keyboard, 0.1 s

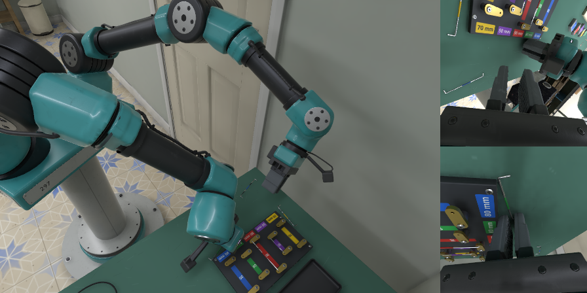R 26 639 305, 19 95 26, -81 1 58, 8. L 139 552 402, -48 72 -50, -47 -69 -55, 18. Camera 657, 1 71 70, 100 -1 0

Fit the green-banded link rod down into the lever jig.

R> x7
